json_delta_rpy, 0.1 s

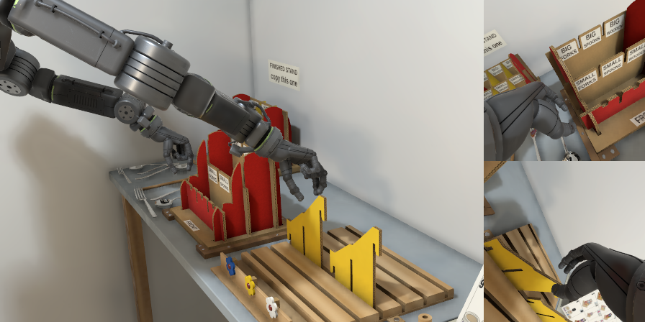R 583 -382 146, 2 -47 -88, 99 -10 8, 28, tips 13 19 104, 20 60 106, 5 60 105, -9 34 55, -18 33 50. L 550 83 92, -4 -29 -96, -98 18 -1, 14, tips 12 -21 104, 12 -58 106, 5 -37 62, -8 -33 55, -18 -33 50. Base. Camera -193 -1320 612, 53 79 -31, 82 -57 -6

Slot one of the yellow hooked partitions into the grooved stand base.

{"right": {"position": {"x": 0.3, "y": -1.4, "z": -7.0}, "grip": 0.36}}
